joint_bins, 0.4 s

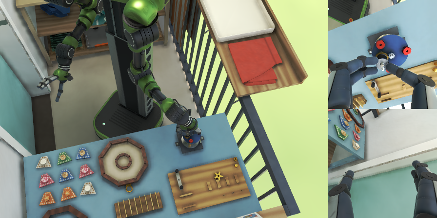R joints -10 -45 138 7 -49 12, 391 -169 226, 99 7 -15, 16 -26 95, 126, tips 0 -75 146, 12 74 147, -12 74 147. L joints 64 -12 124 -31 -81 -136, 177 556 135, -3 4 -100, -35 93 5, 15, tips 0 16 130, 12 -16 131, -12 -16 131. Torso joints 756. Base. Camera 811 724 1674, -40 -20 -89, -51 86 3

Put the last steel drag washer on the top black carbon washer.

128 128 128 128 128 128 255 128 128 128 128 128 128 128 128 128 128 127 124 127 133 131 0 128 128 128 128 128 128 128 128 128 128 128 128 128
